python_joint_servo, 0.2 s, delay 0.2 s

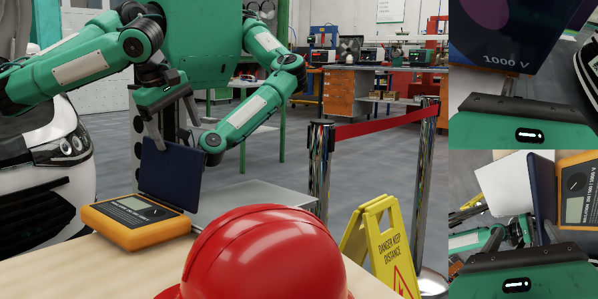R joints 17 64 -7 112 -89 97 33, 480 -405 932, 3 40 -92, -8 -91 -40, 90. L joints 69 -23 -119 61 -152 -3 -128, 408 -439 775, -6 -90 -43, -100 6 0, 0. Torso joints 616. Camera 1227 -1020 1109, -69 69 -22, 71 70 0
right.servo_j([0.293, 1.121, -0.121, 1.947, -1.555, 1.687, 0.582])
right.gripper.move(0.090)
left.servo_j([1.203, -0.396, -2.082, 1.071, -2.644, -0.049, -2.238])
left.gripper.move(0.000)
torso.move(0.616)

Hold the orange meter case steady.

right.servo_j([0.306, 1.149, -0.179, 1.997, -1.654, 1.707, 0.619])
left.servo_j([1.203, -0.398, -2.082, 1.069, -2.644, -0.050, -2.238])
